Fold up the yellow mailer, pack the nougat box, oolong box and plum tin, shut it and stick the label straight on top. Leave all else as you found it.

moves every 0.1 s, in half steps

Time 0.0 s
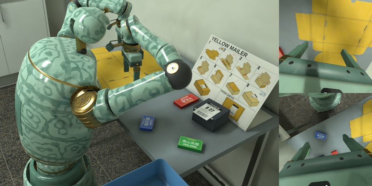C534 R497662513500600500464500593110e534620451 L485673602501600500465500594110e422628638

hold
hold
Re500498498 Le500496500
R500502500e500494498 L500502500e500490500
Re497492496 Le498486500
Re497488495 Le498482498
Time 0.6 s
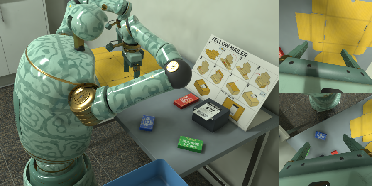C534 R497662513500600500464500593110e534618451 L485673602500600500465500594110e422626638

Re495486495 Le498480498
Re494482493 Le496476499
Re494482493 L498500498e496474499
Re494482493 Le498470498
Re492480493 Le497468496
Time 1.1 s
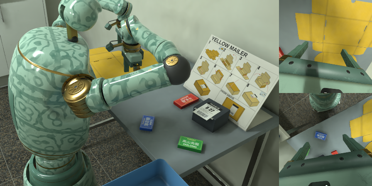C534 R497662513500600500464500593110e532614449 L485673602500600500465500594110e421619637

Re492480493 Le499470496
Re492480493 L498500500e498474498
Re492478493 Le498472498
R498498498e493480495 L498498498e498474498
Re493484497 L498498498e499476496
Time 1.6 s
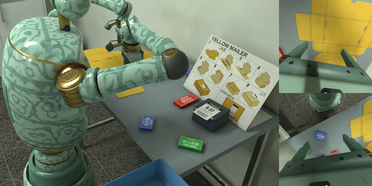C534 R497662513500600500464500593110e530608448 L485673602500600500465500594110e421611636

R500498500e495488497 Le500480498
R500496500e496490499 L500496500
Re496492501
hold
hold
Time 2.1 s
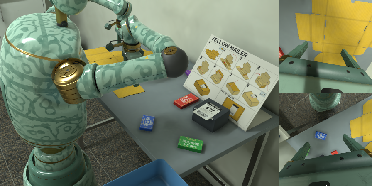C534 R497662513500600500464500593110e529606447 L485673602500600500465500594110e421609636

hold
hold
hold
hold
B499503501
B497508502
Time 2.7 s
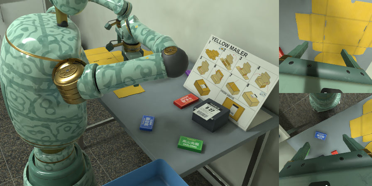C534 R497662513500600500464500593110e529606448 L485673602500600500465500594110e421609636

B495514503
B493519504
B490525505
B488530506
B486535507
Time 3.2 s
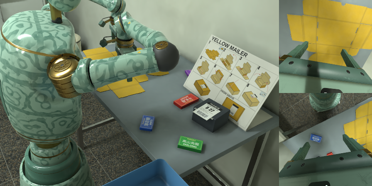C534 R489662523500600500462499593110e522606458 L475673612500600500463500593110e410609645

B485539508
B484542509
B483545510
B482547510
B481549510
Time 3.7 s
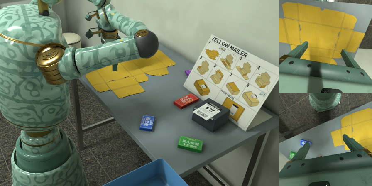C534 R471662544500600500459500591110e507606480 L455673633500600500460500592110e389609663

B481549510
B481549510
B481548510
B482547510
B483544510
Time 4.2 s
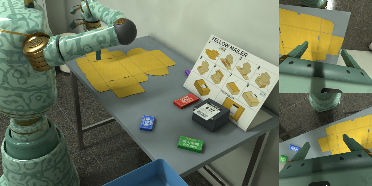C534 R451662567500600500456500590110e489606504 L431673655501600500457500590110e364609683

B484541509
B485537508
B487533506
B490528506
B492523505
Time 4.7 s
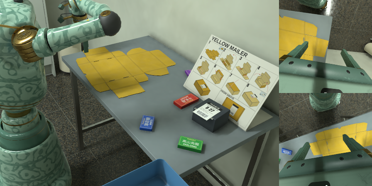C534 R435661583500600500453500589110e475606521 L412673670501600500454500589110e345609696

B493517504
B495511502
B498505501
hold
hold
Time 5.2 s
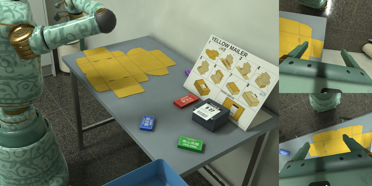C534 R431661587500600500453500588110e471606526 L407673675501600500453500589110e340609700

hold
hold
hold
hold
hold
R496500499500502502500
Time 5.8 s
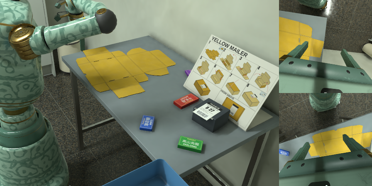C534 R431662587500600500453500588110e471606526 L408673674500600500453500589110e340609700

R492500500501504504500
R488500500502506508500e499496496
R482500500501508514500e498492492
R473498499502512518500e500492488
R467496501503516522500e498494490
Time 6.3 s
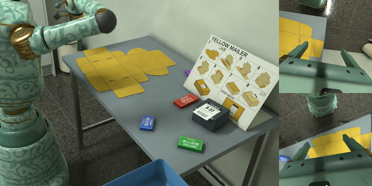C534 R427662588490600502459495591110e471605525 L408673675501600500453500589110e340609700

R462494504501520526500e501498487
R457490507501524533500e501500487
R451486508500530537500e503500483
R448478513500536541500e500496482
R444468518499540545500e500494480
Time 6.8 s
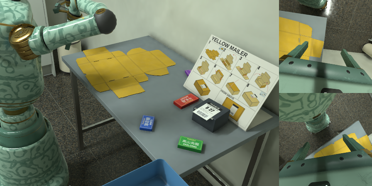C534 R415659590462592508486486598110e471605521 L408673675500600500453500589110e340609700

R446460526497546552500e499494478 Le500500500
R450450535495554556500e499494476 Le500500500
R460440543492560561500e499496474 Le498500500
R472430551489566566500e498496472 Le500500500
R488424562486572568500e498498472
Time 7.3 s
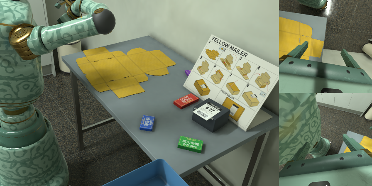C534 R404645600431565532541499591110e470603515 L408673674501600500454500589110e340609700

R510420569485576573500e496496472
R536420574481580575500e496498472
R563424575480584580500e496500470
R591434573476588583500e497502468
R616448566475590585500e496500470
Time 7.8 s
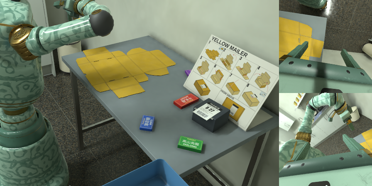C534 R416626619440527575573556539110e469601508 L408673675500600500454500589110e340609700

R633464550474590589500
R644488533473590594500
R645510519472590600500
R639532500471588604500e501512484
R627550480473586606500e501514485
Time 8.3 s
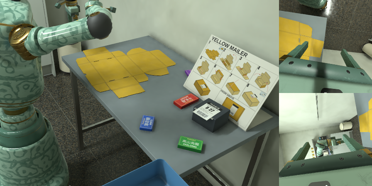C534 R453624627495521598504598479110e468602502 L408673675501600500453500589110e340609700

R613568462473586606500e501512485
R598582449475586603500e500510492
R577588437475584597500e500506490
R556590425476584591500e500504488
R536588417477582585500e500508490
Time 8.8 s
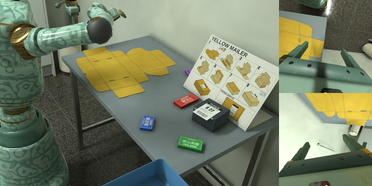C534 R476645612531556577415553496110e469604498 L408673675501600500453500589110e340608700

R518586412475578577500e500508490
R504578411474574569500e500508490
R492566412472570561500e499504494
R480556414470564553500e500502498
R473546420471558545500e500502498
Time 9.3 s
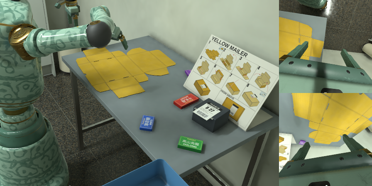C534 R476665589526588539414503551110e468607495 L408673674500600500453500589110e340609700

R468536425474552540500e497500496
R467528431474546534500e499504496
R469520441476540530500e501508494
R471514451479534525500e499504496
R475508458482528520500
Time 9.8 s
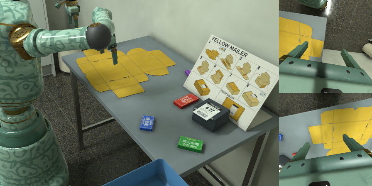C534 R469672573510599513440496580110e468608494 L408673674501600500453500589110e340608700

R479504466483520516500e500500500
R482504473486516511500e502506500
R488502482491512508500e500504502
R494500489495506503500
hold
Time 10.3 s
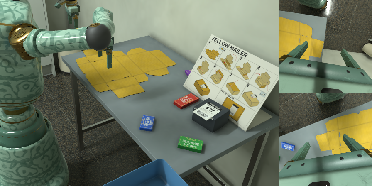C534 R465673566500600501454499589110e468608493 L408673674501600500453500589110e340609700

hold
hold
R489508515500472500482 L533508473
R480518531500444500500 L569518447
R479526537500432500500 L585522435
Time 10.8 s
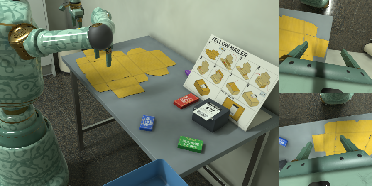C534 R462675570500600499433501574092e470610497 L417676668500600500454500589110e350606699

R479526537500430498500 L585522435502500500500
R473522536502430498500 L583520436502500500500
R475522536502432498500 L583520436
R477522535500432498500 L585522435500502500500
R477522537500432498500 L585522435
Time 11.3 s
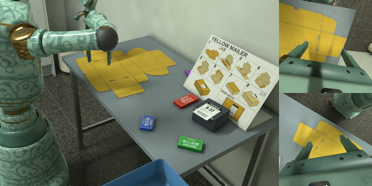C534 R457681579501600499403501525092e473616509 L437681652499600501454498589110e378605689

R477524537500432498500 L585522435
R475526538500432500500 L583524436
R475536536500432500500 L577536439
R478552533502436498500 L569552447502500500500
R485578524502454498500e497578527 L548576464
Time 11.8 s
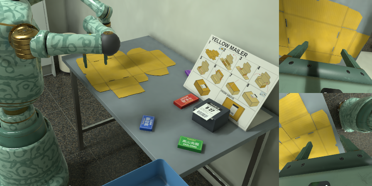C534 R450693589502600500408502460092e474627521 L459692635498600502454497589110e400613672

R491592514502474500500 L526588478
R495564505500490500500 L511560492
R496524501 L504522499
hold
hold
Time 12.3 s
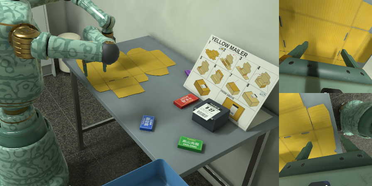C534 R449704590502600500412502453092e474638523 L461702634498600502454497589110e405621668

hold
hold
R504530499 L504530497
R506560499 L507558496500500498500
R504560499 L508558498
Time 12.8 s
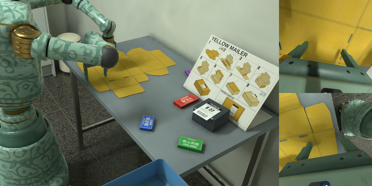C534 R450712590502600500412502453092e473643523 L462710633499600502454498589110e406626667

R502538502 L502540500
R498524500 L498528500
R498520498 L498524500e503510495
R500514500
L498518500
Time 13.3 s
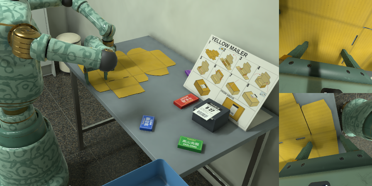C534 R450716591503600501412503453092e472647523 L463714633501600500454500589109e406629667

L498518500503500504500
hold
hold
R502516500500500500476 L498520500
R506520501 L498522500
R506520501495500507500 L498524500
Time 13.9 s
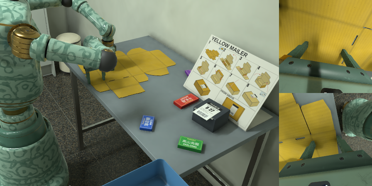C534 R450716590503600501412503453071e472647523 L463714633501600500454500589110e406629667

R513516503491500514500
R515510505484500530500
R517504505476500544500
R520502506470502553500
R502502502500500502500 L507504503500500500500
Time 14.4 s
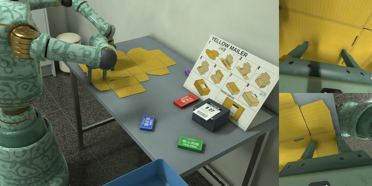C534 R450715590493600495412491453069e472646524 L462714633501600500454500589110e406629667

hold
hold
R498502500498500502503
hold
R500502500500500498523 L498506500
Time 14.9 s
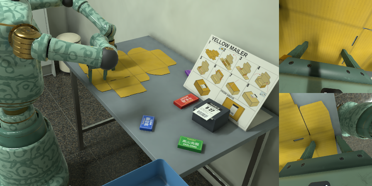C534 R451715591492600495412491453085e472645524 L464714634501600500454500589110e406629667

R502498502506498491500 L498510502502500502500
R505498503509498486500 L499516504503500504500
R502500502508500488500 L497522505
R502502500505500493500 L497526505
hold
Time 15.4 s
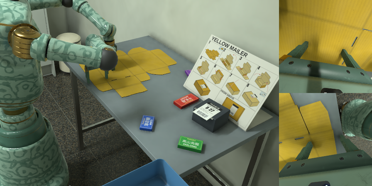C534 R451714591502600501412502452092e472645523 L464714634501600500454500589110e406630667

R502502502
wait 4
R504502501
hold
hold
hold
R502506502
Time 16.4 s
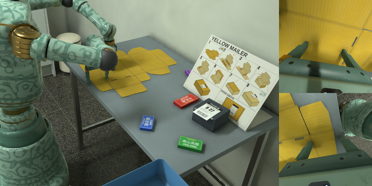C534 R451715591502600501412502452092e472646523 L464714634501600500454500589110e406630667

R502512502
R502518502
R502518502
R502518502498500500500
hold
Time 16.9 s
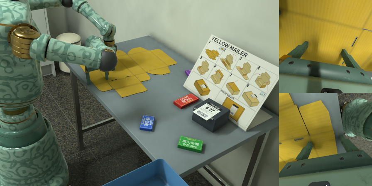C534 R451716591503600501412503452091e472647523 L464714634501600500454500589110e406630667

hold
R505518503498500502477
R507520505
R502520502
R507520503
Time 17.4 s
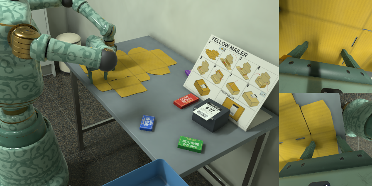C534 R452716591503600501412503452071e472647523 L463714634501600500454500589110e406630667

R507520505
hold
hold
R509518504494500511500
R509514504488500521500
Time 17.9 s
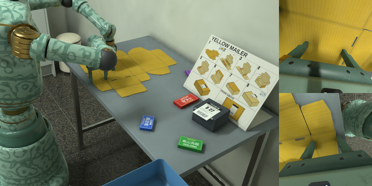C534 R452716591499600498412499452071e472646524 L463714634501600500454500589110e406630667

R513508505481500535500
R516504507475500546500
R518504507472500553500
R518502508471502555500
R502512502510500481500 L505504503500500500500
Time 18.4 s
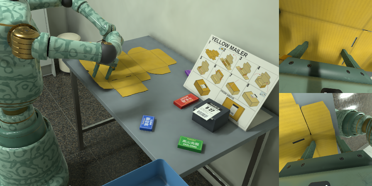C534 R455712593464591478420458457065e471644534 L463714634501600500453500588110e406630667

L505504503
R493512497
hold
hold
R498502498500500500524 L500512500502500502500
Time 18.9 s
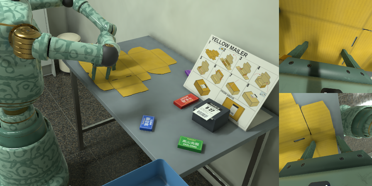C534 R454713592482598488415479453068e472644528 L464714634501600500453500588110e406630667

R498500500504498497500 L500520500503498504500
R502506500507498492500
R500510502506500491500 L498522500
R500512500508500482500
R500516500514500477500
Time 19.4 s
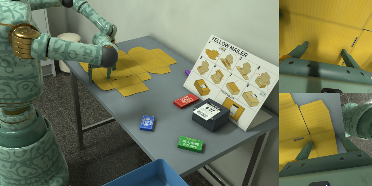C534 R453715592494600495413493451092e472644526 L464714634501600500452500588109e406630666

R500516500512500481500
R502514500506500491500
R502516500502500498500
R502520500
hold
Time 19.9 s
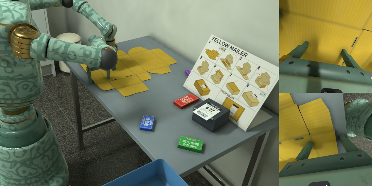C534 R453716592503600501413503451092e472645524 L464714634501600500452500588109e406630666

R502520498
hold
hold
R504520501498500502476
R507522503
R502502502500500502500 L504504501500500500500
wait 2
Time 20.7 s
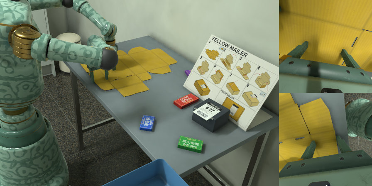C534 R454716593503600501413504451068e472645523 L465714634500600500452500588110e406630666

hold
hold
R500496500 L498496500
R500492500 L498490500
R498492500 L500490500
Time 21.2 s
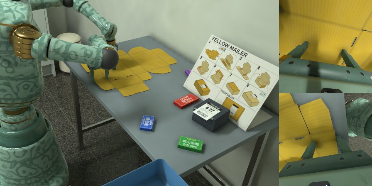C534 R454715593502600501413503451068e473645523 L465713635501600500452500588110e406629667

R498496498
hold
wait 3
R498500498
hold
R498500498
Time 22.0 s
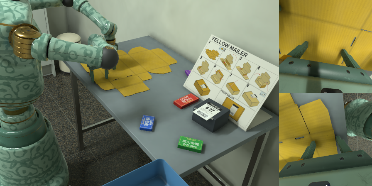C534 R454715592502600501413502451068e473644523 L465713634501600500452500588110e406629667

hold
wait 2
R500506498500498498500 L498508500500498502500
R502514498 L498516500503496504500
R504514499500498498500 L498518500
R506512501498498500500 L498516500
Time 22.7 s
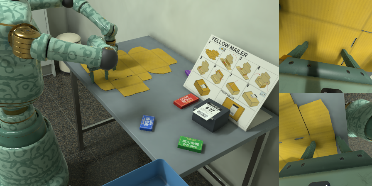C534 R454716592504600501414504450067e472645523 L465714635500600501451500587110e407630666

R509508502492500512500
R511504504486500523500
R513498505479500535500
R515496505474502544500
R518494507471502549500
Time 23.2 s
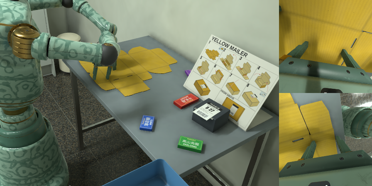C534 R455713593476596485417472452066e472643529 L465714635501600500450500587110e406630666

R518494507469500549500
R518494507471500549500
R518494508474502544500
R514500507485502526500
R511506504
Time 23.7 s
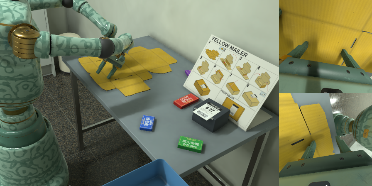C534 R457709594445577467433436462066e467644546 L465714635501600500450500587110e406630666

R509508502500500500500
hold
hold
R506500501507500486500
R504494499517500472500
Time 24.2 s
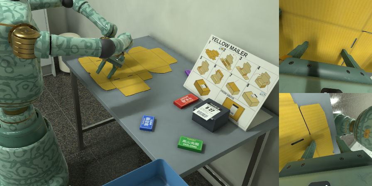C534 R457709594447579468432438461067e468644545 L465714635501600500450500586110e406630666

R499504496529498451500
R491514494534498440500
R491512498528500457500
R496504501513500483500
hold
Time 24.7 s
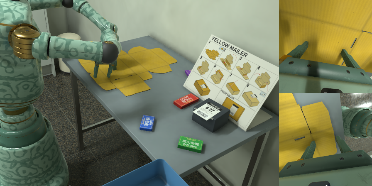C534 R456711593480597487416476451068e472641530 L465714635500600500450500586110e406630666

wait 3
R502502500
hold
hold
R502500502
hold
hold
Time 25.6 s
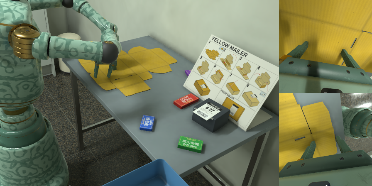C534 R457711593479597487417476451068e472641530 L465714635500600500450500586110e406630666

R500506500505500493518
R500510498509500484500
R500514498512498479500
R500514500512498481500
R500516500509500486500
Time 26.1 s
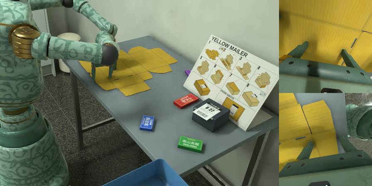C534 R456713593492600494415490449086e473642526 L465714635500600500450500586110e406630666

R502518500506500491500
R502518500503500495500
R500514498
R500514498
hold
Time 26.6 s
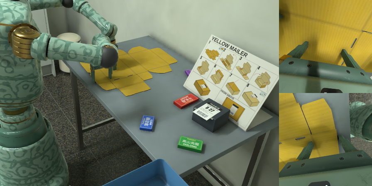C534 R457716593499600498414498448086e472644525 L465714635501600500450500586110e406630666

hold
R502514500496500503496
R504514501
R502514500497500505496
hold
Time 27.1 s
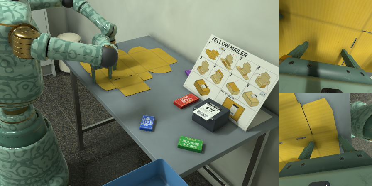C534 R457716594500600498414499448080e472644525 L465714635501600500450500587110e406630666

R502514500497500505496
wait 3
R502514500497500505506
R504512499494500509500
R504506501486500521500
R506500501480500533506
R509496502476500542500
